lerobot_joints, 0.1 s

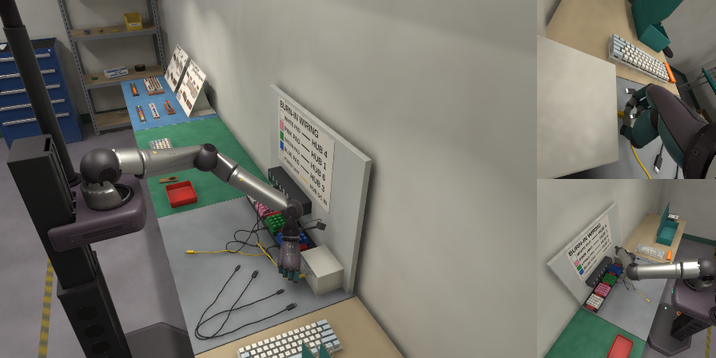R joints -16 105 -71 59 52 61 90, 570 -245 833, -1 0 -100, -45 -89 0, 0, tips 16 38 107, 20 52 109, 7 45 62, -10 43 56, -22 41 51. Torso joints 855. Base. Camera 150 -1076 1838, 31 78 -54, 92 -38 -2
{"j1.pos": -15.9, "j2.pos": 104.8, "j3.pos": -71.1, "j4.pos": 58.6, "j5.pos": 52.2, "j6.pos": 60.6, "j7.pos": 90.0, "grip.pos": 0, "thumb_x.pos": 16.0, "thumb_y.pos": 38.2, "thumb_z.pos": 106.8, "index_x.pos": 20.0, "index_y.pos": 51.5, "index_z.pos": 108.9, "middle_x.pos": 6.7, "middle_y.pos": 45.3, "middle_z.pos": 62.5, "ring_x.pos": -10.0, "ring_y.pos": 42.9, "ring_z.pos": 56.1, "little_x.pos": -22.2, "little_y.pos": 41.5, "little_z.pos": 50.9, "t1.pos": 854.6, "forward.pos": 0.0, "left.pos": 0.0, "turn_left.pos": 0.0}

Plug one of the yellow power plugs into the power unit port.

{"j1.pos": -17.6, "j2.pos": 103.9, "j3.pos": -69.3, "j4.pos": 63.6, "j5.pos": 52.8, "j6.pos": 52.2, "j7.pos": 80.2, "grip.pos": 1, "thumb_x.pos": 18.8, "thumb_y.pos": 48.9, "thumb_z.pos": 100.9, "index_x.pos": 21.8, "index_y.pos": 41.7, "index_z.pos": 102.6, "middle_x.pos": 6.6, "middle_y.pos": 45.3, "middle_z.pos": 62.4, "ring_x.pos": -10.1, "ring_y.pos": 43.1, "ring_z.pos": 56.5, "little_x.pos": -21.6, "little_y.pos": 41.7, "little_z.pos": 51.5, "t1.pos": 854.7, "forward.pos": 0.0, "left.pos": 0.0, "turn_left.pos": 0.0}
